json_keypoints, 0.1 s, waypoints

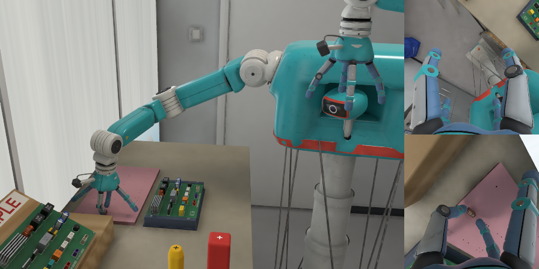R 284 -686 888, 1 -11 -99, -99 -15 0, 27, tips 0 -20 123, 96 0 109, 0 20 123, -96 0 109. L 349 -56 1304, 0 0 -100, 0 -100 0, 126, tips 0 73 123, 73 0 123, 0 -73 123, -73 0 123. Base. Camera 1194 -164 1512, -91 -22 -35, -24 97 2
{"right": {"points": [282.1, -673.1, 1007.2, 307.0, -682.5, 887.9, 260.7, -689.3, 887.9], "thumb": [0.0, -19.9, 123.1], "index": [96.0, 0.0, 108.8], "middle": [0.0, 20.3, 123.4], "ring": [-95.9, 0.0, 108.5]}, "left": {"points": [349.4, -56.0, 1423.9, 349.3, -129.1, 1303.9, 349.3, 17.0, 1303.9], "thumb": [0.0, 72.7, 123.1], "index": [72.8, 0.0, 123.1], "middle": [0.0, -72.8, 123.1], "ring": [-72.8, 0.0, 123.1]}, "base": [0.0, 0.0, 0.000]}

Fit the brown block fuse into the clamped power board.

{"right": {"points": [282.3, -672.6, 999.0, 302.0, -682.7, 879.7, 266.0, -688.1, 879.7], "thumb": [0.0, -15.4, 123.1], "index": [96.1, 0.0, 109.0], "middle": [0.0, 15.3, 123.4], "ring": [-94.9, 0.0, 109.2]}, "left": {"points": [349.6, -56.1, 1423.9, 349.6, -129.1, 1303.9, 349.5, 17.0, 1303.8]}, "base": [0.1, 0.0, 0.000]}
